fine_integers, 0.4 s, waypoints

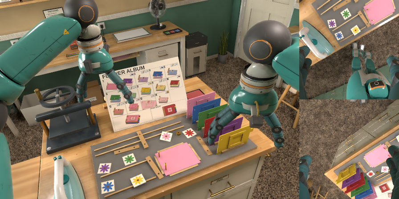R 407 -165 1250, 0 0 -100, 0 100 0, 126, tips 0 -75 146, 12 74 147, -12 74 147. L 464 203 1300, 0 0 -100, 0 -100 0, 126, tips 0 75 145, 12 -74 147, -12 -74 147. Base. Camera 23 -71 1638, 77 25 -59, 24 -97 -10
40697,-16467,124981,-10,31381,46,12610,0,-7490,14558,1151,7364,14674,-1152,7364,14674,46411,20285,130004,-31403,-32,-30,12610,0,7514,14545,1152,-7405,14655,-1152,-7406,14655,0,0,0

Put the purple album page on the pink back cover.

40710,-16426,124991,-12,31380,55,12610,0,-7487,14560,1151,7360,14675,-1152,7360,14675,46461,20283,129953,-31396,-32,-4,12610,0,7514,14544,1152,-7405,14655,-1151,-7405,14655,6256,-6539,1479
